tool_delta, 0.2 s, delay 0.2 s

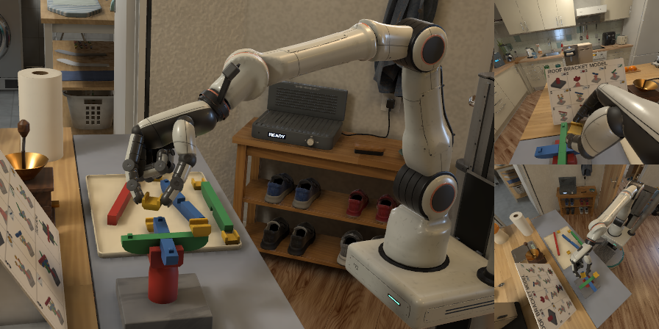R -127 500 1142, -5 75 -65, -100 2 9, 14, tips 22 42 176, 22 90 177, 10 64 89, -14 60 79, -31 60 72. Base. Camera 709, 3 35 93, 100 -7 0

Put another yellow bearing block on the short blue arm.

R537472527523501476486t501509498i501492498m500500500r500500500l501500500 B500500500
